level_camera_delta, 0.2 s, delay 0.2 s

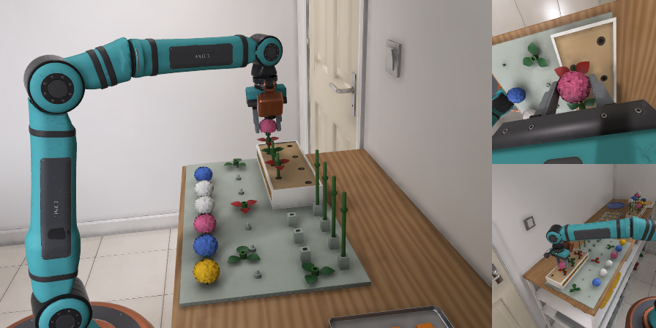R 35 453 1340, 1 100 0, 100 -1 9, 52. Camera 595, -3 39 92, 100 7 0

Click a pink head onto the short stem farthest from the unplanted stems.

R500496501500500500493
